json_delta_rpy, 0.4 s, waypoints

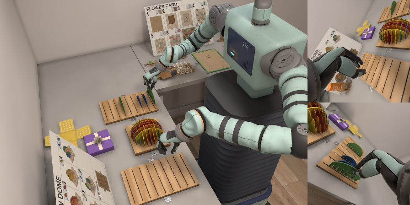R 403 -243 84, 10 0 -100, 99 -12 10, 0, tips 13 32 104, 15 42 105, 5 37 55. L 486 226 170, 0 0 -100, -88 48 0, 13, tips 13 -26 104, 18 -52 105, 3 -52 105. Base. Camera 721 828 972, -22 -72 -66, -94 33 -4

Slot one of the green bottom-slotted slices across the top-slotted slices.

{"right": {"position": {"x": 8.3, "y": 13.3, "z": 81.4}, "rotation": {"roll": -0.1, "pitch": -0.1, "yaw": 6.6}, "thumb": {"thumb_x": 0.8, "thumb_y": 6.1, "thumb_z": -1.8}, "index": {"index_x": 0.2, "index_y": -4.5, "index_z": -2.2}, "middle": {"middle_x": 0.0, "middle_y": 0.0, "middle_z": 0.7}}, "left": {"position": {"x": 0.1, "y": 0.5, "z": -0.1}, "rotation": {"roll": 0.0, "pitch": 0.1, "yaw": 0.0}, "thumb": {"thumb_x": 0.0, "thumb_y": 0.0, "thumb_z": 0.5}, "index": {"index_x": 0.0, "index_y": 0.3, "index_z": -0.6}, "middle": {"middle_x": 0.0, "middle_y": 0.8, "middle_z": 0.0}}, "base": {"forward": 0.9, "left": -0.3, "turn_left": 0.0}}
